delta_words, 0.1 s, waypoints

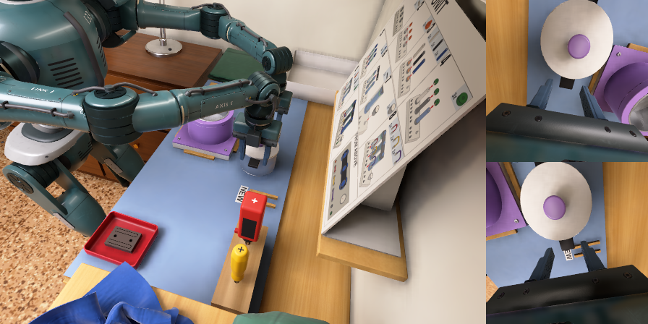R 67 547 555, 1 100 0, 96 -1 -29, 52. L 107 548 693, -1 100 1, -96 -1 28, 52. Base. Camera 654, 5 71 70, 100 -7 0

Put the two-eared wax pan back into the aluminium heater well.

R right 1 down 13 ccw 1 L left 1 down 13 near 1 ccw 1 B500500500
